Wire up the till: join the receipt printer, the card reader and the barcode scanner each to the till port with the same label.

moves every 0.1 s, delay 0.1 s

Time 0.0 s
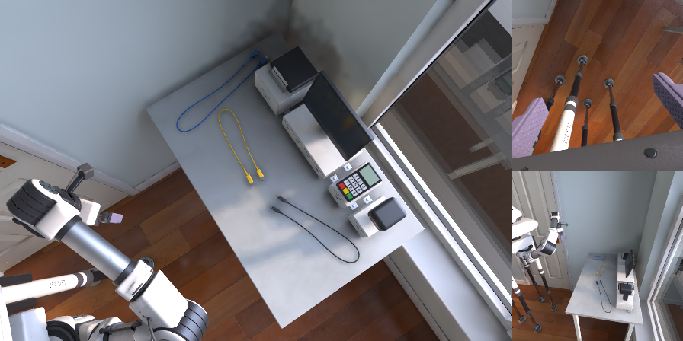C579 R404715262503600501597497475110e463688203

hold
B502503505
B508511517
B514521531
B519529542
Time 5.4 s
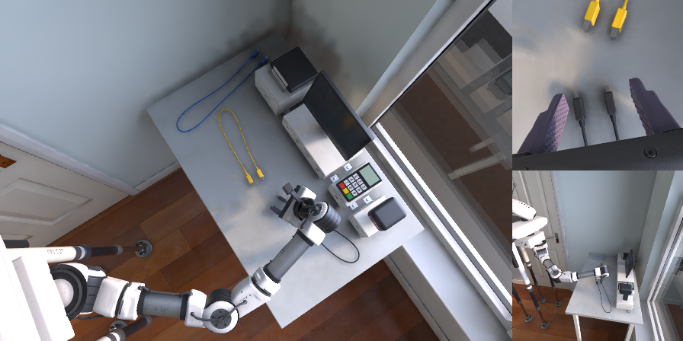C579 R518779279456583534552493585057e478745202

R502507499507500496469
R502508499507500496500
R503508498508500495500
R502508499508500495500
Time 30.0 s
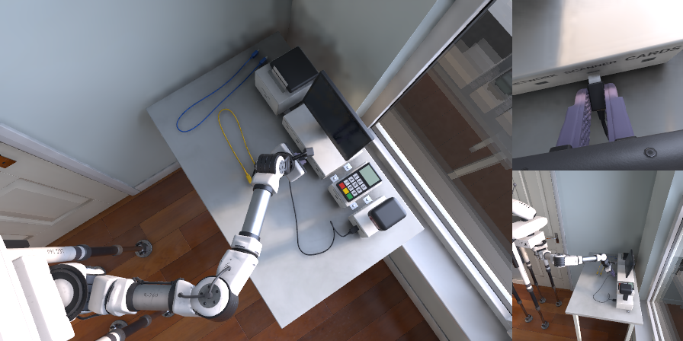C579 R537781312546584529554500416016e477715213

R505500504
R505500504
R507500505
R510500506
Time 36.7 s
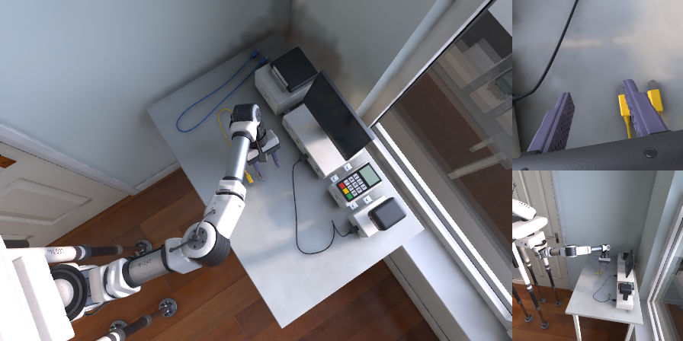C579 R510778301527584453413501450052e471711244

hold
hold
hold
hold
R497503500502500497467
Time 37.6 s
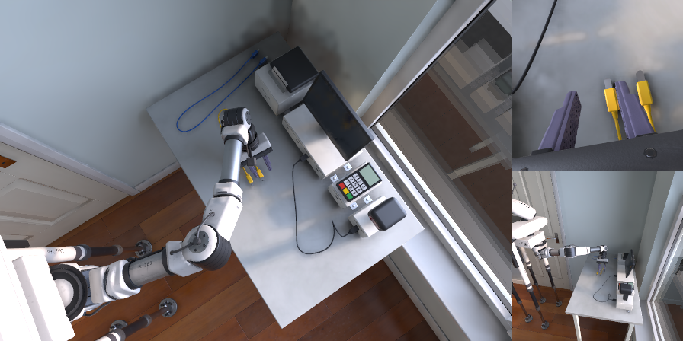C579 R505781301533583456412511454030e472711242

R492508500505500491500
R493507499505500491500
R494506499504500492500
R497506500502500496500
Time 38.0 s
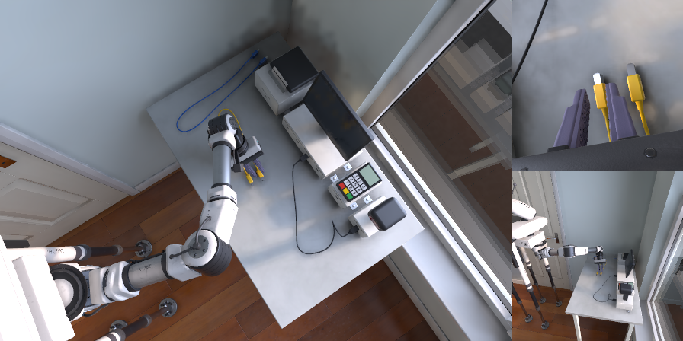C579 R502785301544581461414525455019e472709239

R499505501
R500505500
R500504500
hold
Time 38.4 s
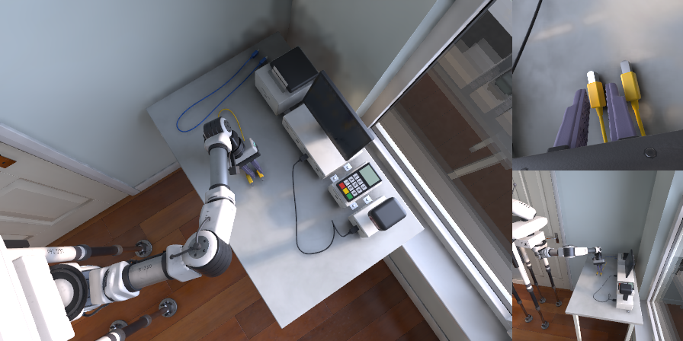C579 R501787301548580463416531456019e472710239

hold
R500500500
hold
hold
R500501500
R500502500
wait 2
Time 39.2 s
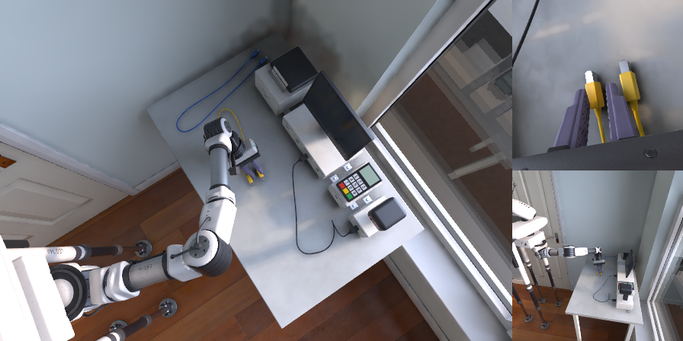C579 R501788301548580463416531456019e472710239

R501501501
R503501501
R504501502
R504502502
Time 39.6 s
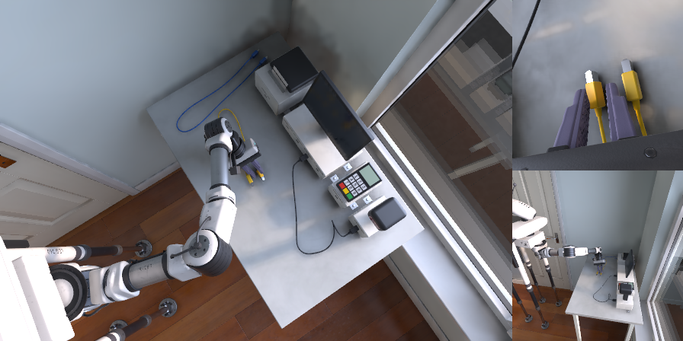C579 R502788301548580463416531456019e472710239

R503502502
R503502501
R502502501
R502503501
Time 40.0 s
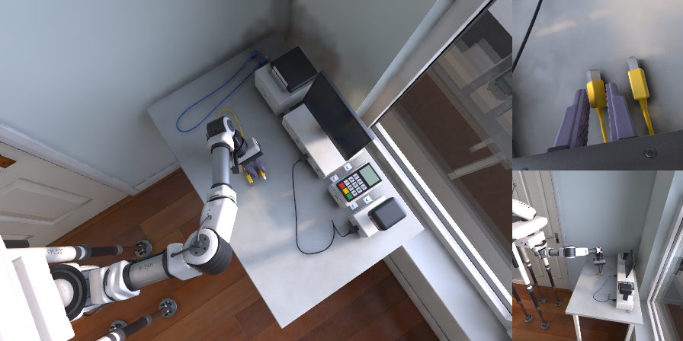C579 R503788302548580463416531456019e472711240

hold
R501502500500500500495
hold
R500500500500500500494
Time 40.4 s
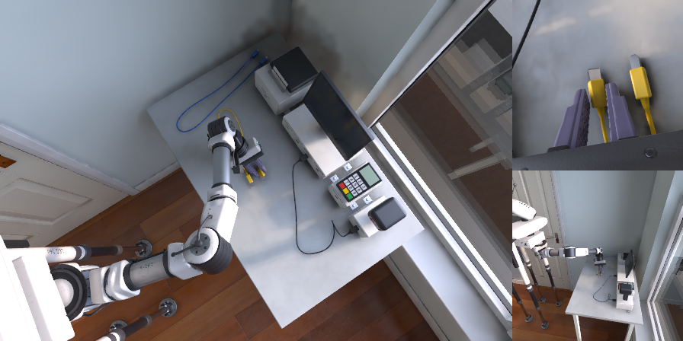C579 R504789302548580463416531456019e472711240

hold
R500500500500500501500
R501502500496500507500
R501504500492500515500
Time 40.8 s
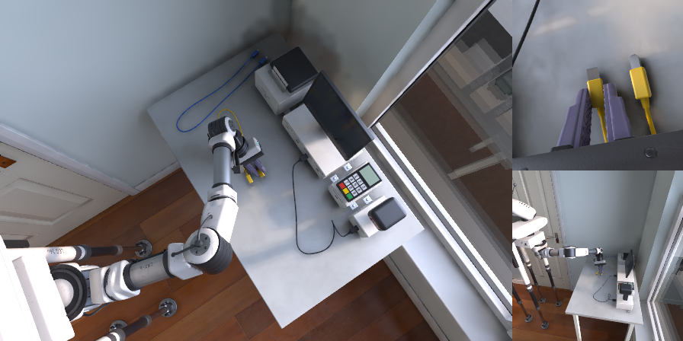C579 R503789302548580463415530456015e473712240

R501505501491500518500
R501505501491500517500
R501506500494500511500
R501507500498500504493
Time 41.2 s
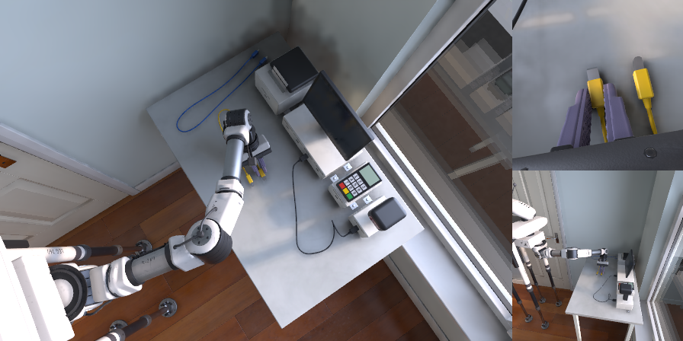C579 R504791303526584452411501454015e472717246

R501504500500500500493
R501503500500500499493
hold
hold
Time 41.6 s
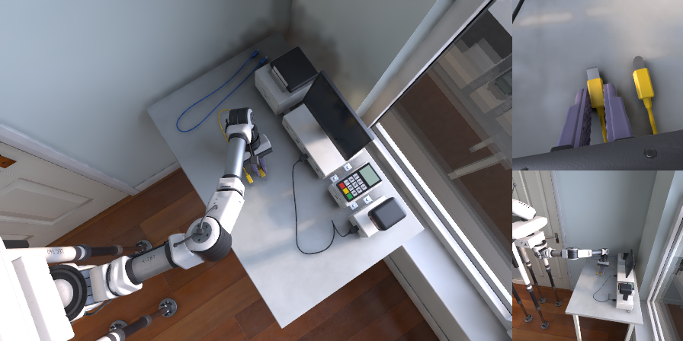C579 R504791303525583451411500454014e472718247

R501503500501500500500
hold
hold
R503490499500495500500
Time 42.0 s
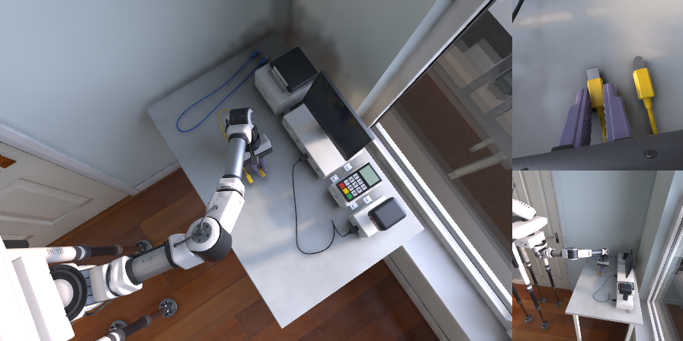C579 R504791303525584451411500454014e472718247

R506478498500490500500
R508470497501486499500
R510470496500484500500
R511478496500482500500
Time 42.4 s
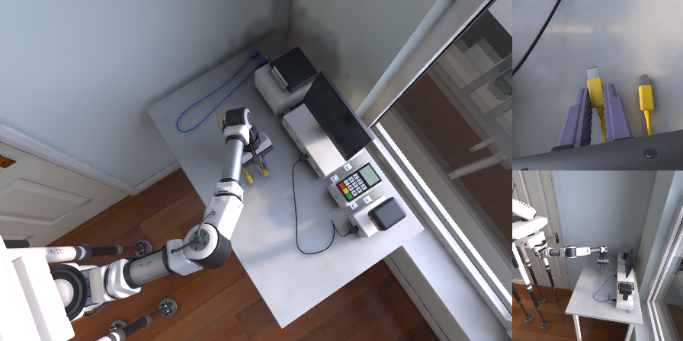C579 R507781302533584456420500440014e472712243

R511486496500482500500
R511492495500482500500
R510496496500482500500
R510498497500483500500e502496480
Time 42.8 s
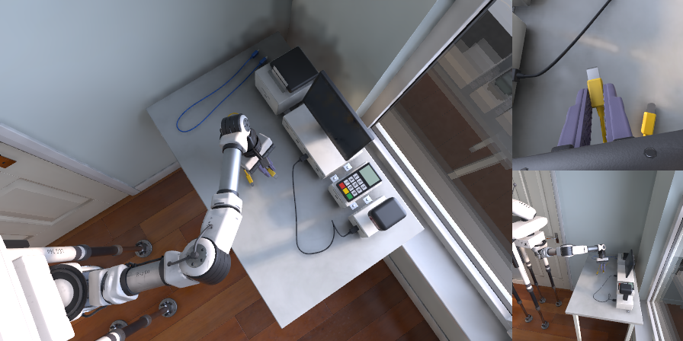C579 R512776300543584467439500421014e472706235

R510499497500483500500e505505478
R510500496500482500500e507510475
R510500495500482500500e505506475
R511499496500482500500
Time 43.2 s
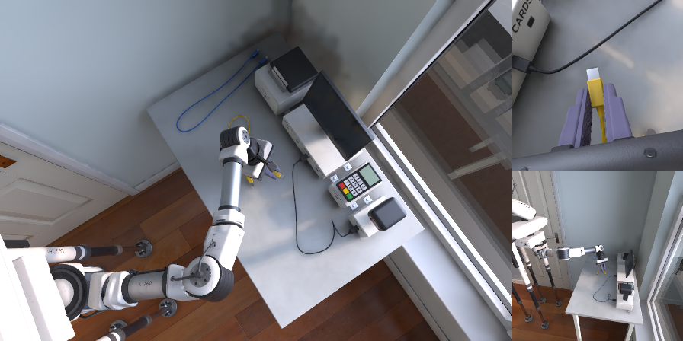C579 R515775298550584478459500409014e474707225

R510499496500481500500
R510499496500481500500
R510500496500482500500
R509500496500483500500
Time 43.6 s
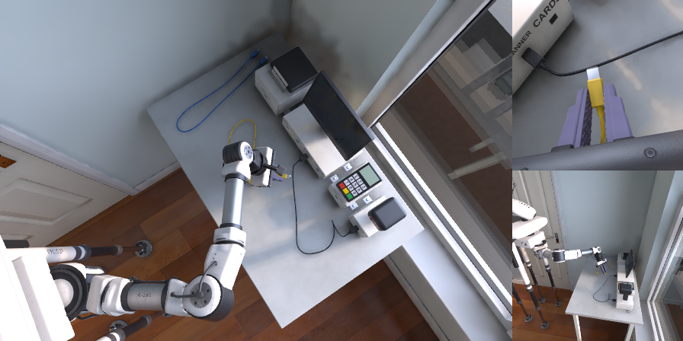C579 R520775296555584494490500401014e474706215

R508500497500483500500
R508500497500483500500
R510500496501482501500
R511502496501481501500
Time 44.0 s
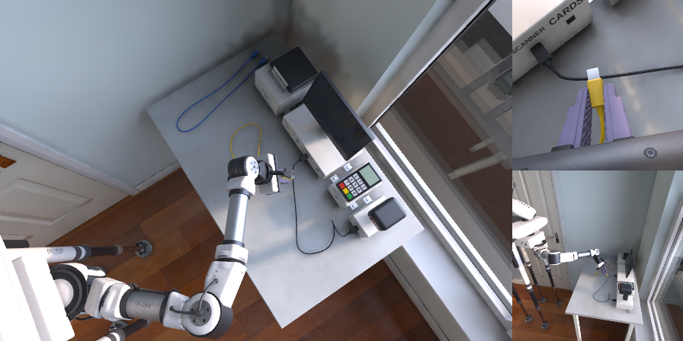C579 R524775295554584508516499401014e474707206

R512505497500481500500
R515510498500482500500
R519514499500482500500
R523514503500485500500
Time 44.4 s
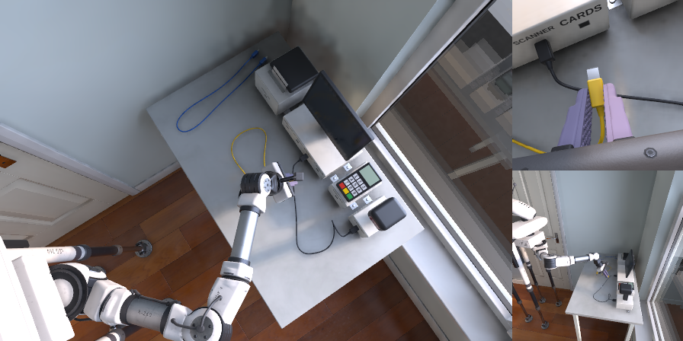C579 R530778294549584523543500410014e474711197

R525513507500489500500
R522508510
R516503509
R508500506500500499500
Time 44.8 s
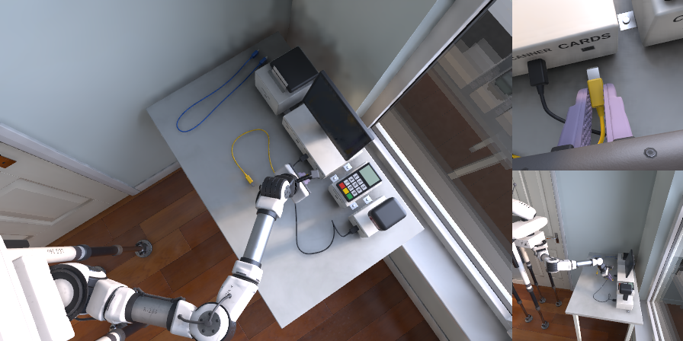C579 R540782297545584530555500416014e476718199

R503499502
hold
hold
R502500501
R504500503500499500500
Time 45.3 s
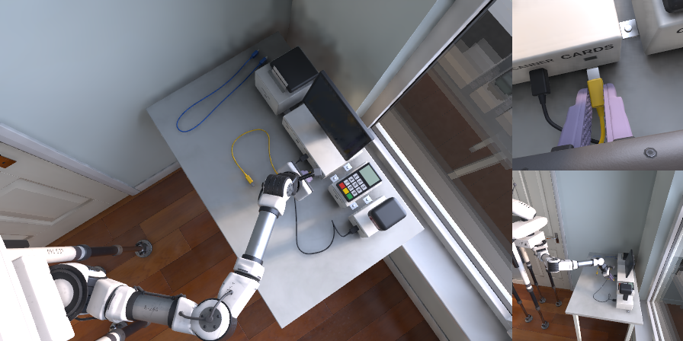C579 R542782298546584530555500416014e476719201

R505500503
R505499502
R504500503
R505500504
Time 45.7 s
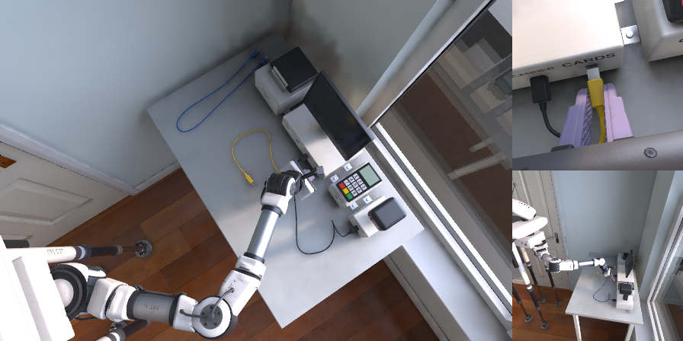C579 R544782299546584530555500417014e477720202

R506500504
R507500505
R508500505
R509500505
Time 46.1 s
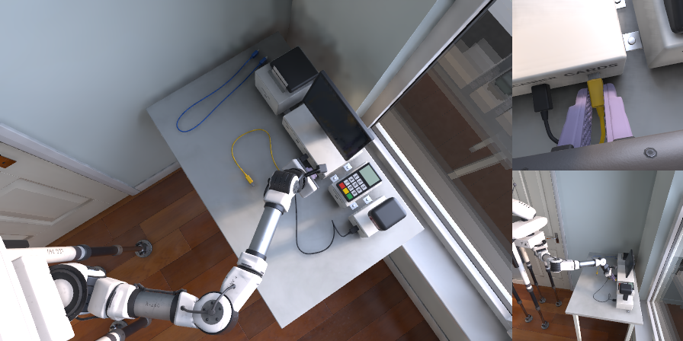C579 R545782300545584530555500417014e477721205

R508500505
hold
R501500501
R498500499
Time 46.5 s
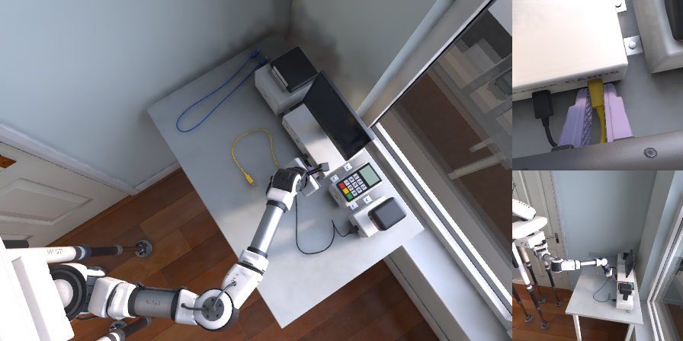C579 R547782301545584530555500417014e478721206

R497500498
hold
hold
R499500500500500501516
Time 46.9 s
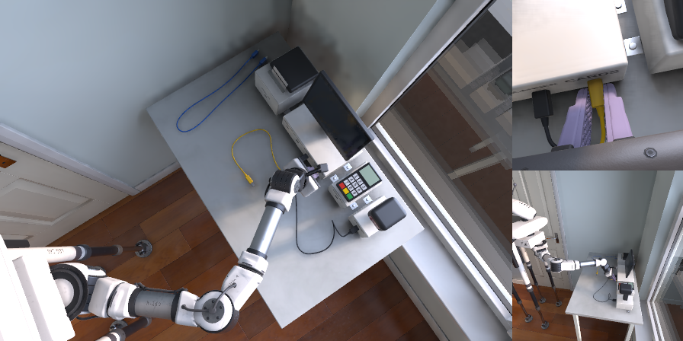C579 R547782301546583531555500417014e477721205

R500500500
hold
hold
hold
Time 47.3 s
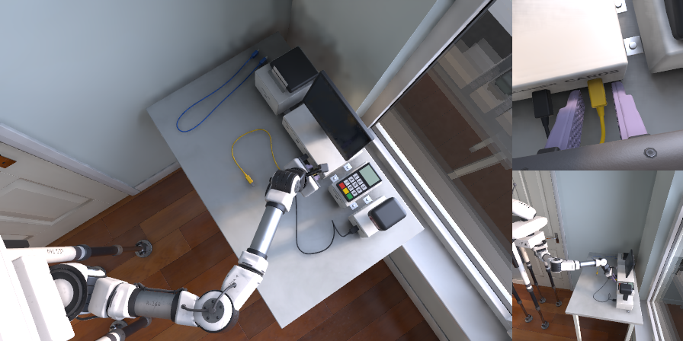C579 R546782301546583531555500417030e477721205

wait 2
R495490496500503500500
R489481493500507500503
R485479492500512500500
R484485494500516500504
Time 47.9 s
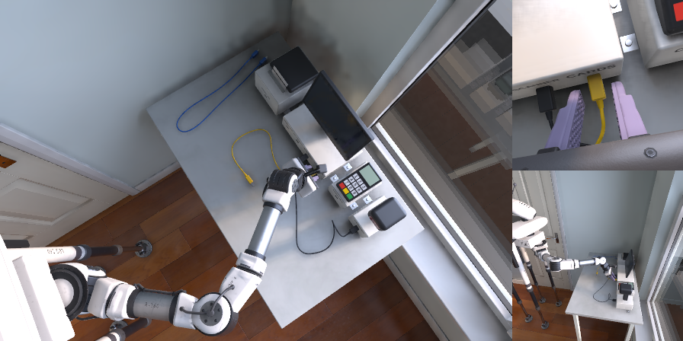C579 R544778299547583528551500414030e477718204

R484491497500518500500
R484496498499518500500
R486498498499517500500
R487499499500515501505
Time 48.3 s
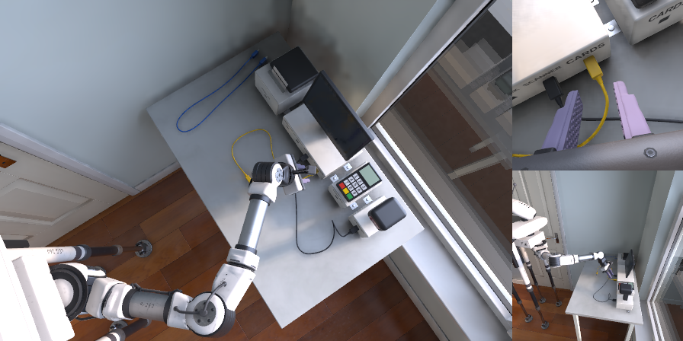C579 R537774297553584515528500404034e475711206

R487499500500516501500
R486500500500517500500
R484500500500518500500
R484500499500518500505
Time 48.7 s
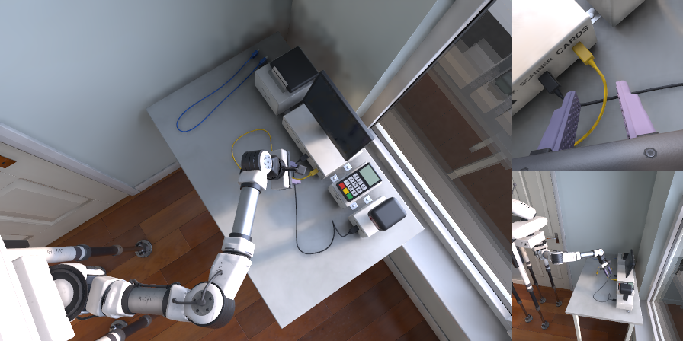C579 R531773297554584502503500400039e475708212

R485500499500518500500
R484500499500518500500
R484500499500518501500
R484500500500518501504
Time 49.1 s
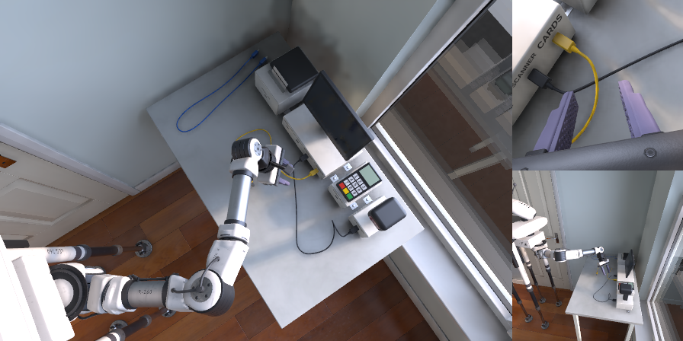C579 R524773297553584487476501403044e475707219

R485501500499516500500
R486501500499515500500
R484501500500516500500
R482501500500517500505
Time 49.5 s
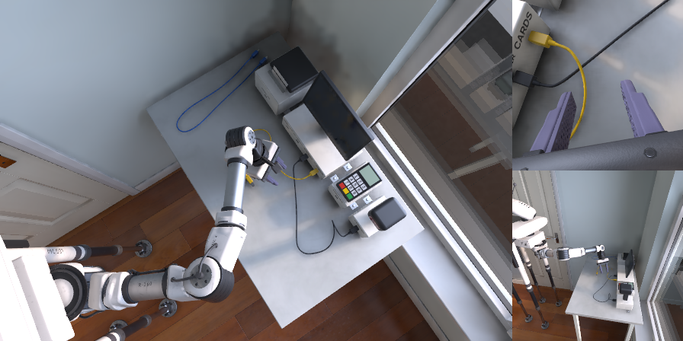C579 R518774297548584474452500412048e474707226

R480503500500518500500
R477505500500518501500
R474509501500517501500
R473512502500514500500
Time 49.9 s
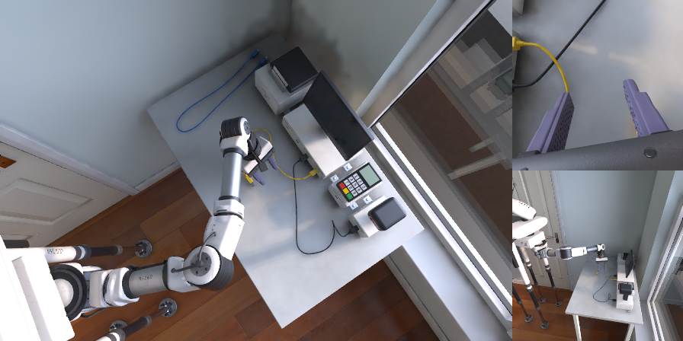C579 R509775297539584463431500428053e474709232

R477512502500510500500
R483509501500507500500
R491504500
R497501500
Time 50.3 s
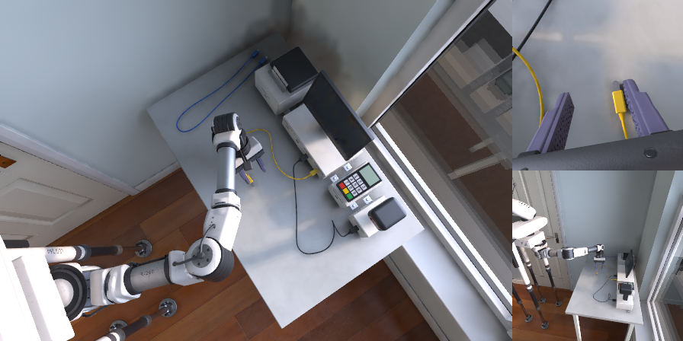C579 R499779297532584457420500440053e474711236

hold
hold
R499504501498500504465
R498507501495500508500
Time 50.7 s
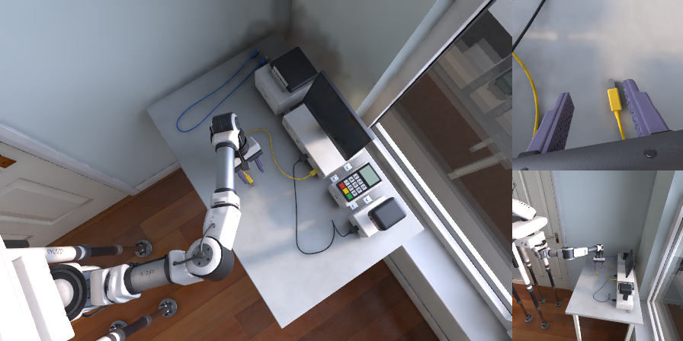C579 R498780297531584456419499441053e474711236

R497509501493500509500e496502516
R497509500493500508500e495499516
R497508501494500508500e495500516
R497508501494500509500e495502516
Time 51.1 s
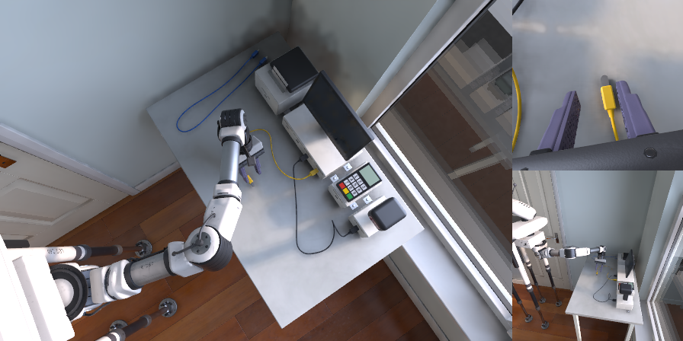C579 R497784298520583448420483442031e473713242

R498507500494500508500e497507515
R498506500495500507500e499510511
R498506500497500504500e499506507
R499506500
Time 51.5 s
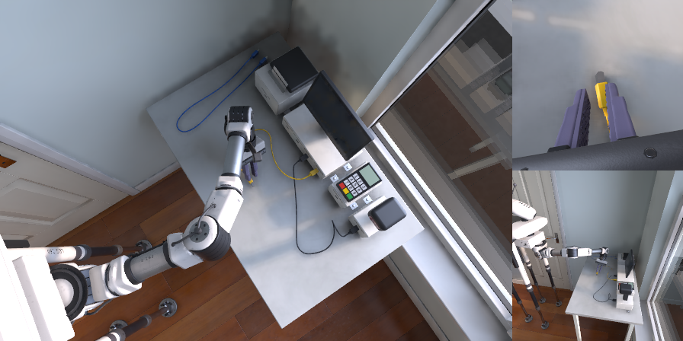C579 R496787298511581442423469444018e471716248

R500505500
R500505500
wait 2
R499502500
R498502499
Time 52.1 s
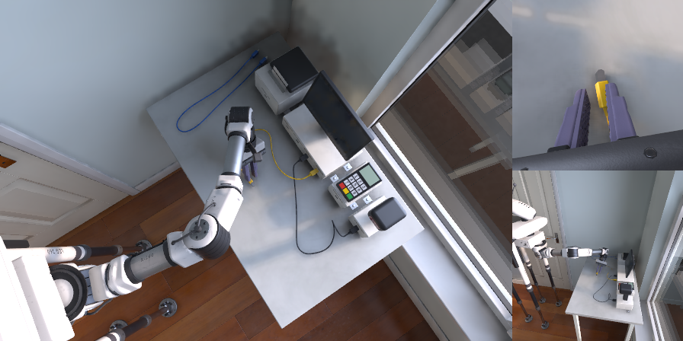C579 R496788298511580441423469444018e471717249

R497502498
R496502497
R496503497
R497503498
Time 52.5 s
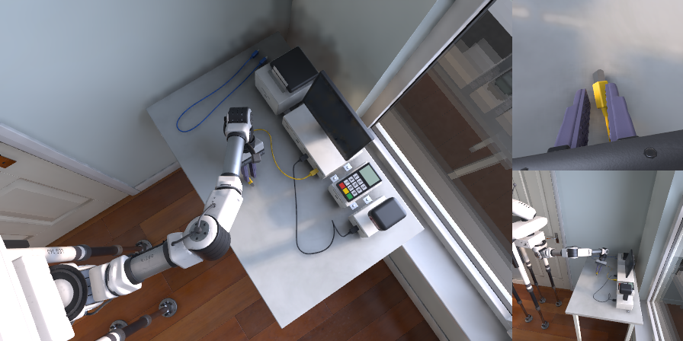C579 R495788297511580441423469444018e471716248

R498503499
R499503499
R500504500
R501504500501500500495
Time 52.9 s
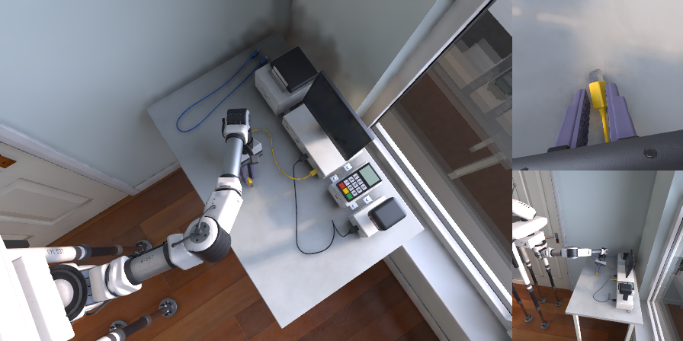C579 R493788296510580441423469444018e471716247

hold
hold
hold
hold
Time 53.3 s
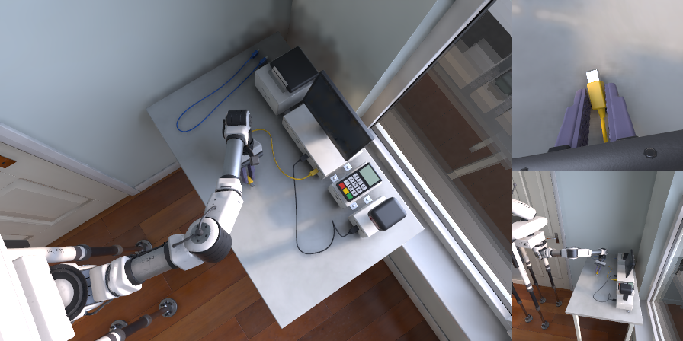C579 R494789296510581442423469444015e472716247

hold
R499500500500500499500
R499501500505500493500
R499503500510500486500
R499503499512500484500
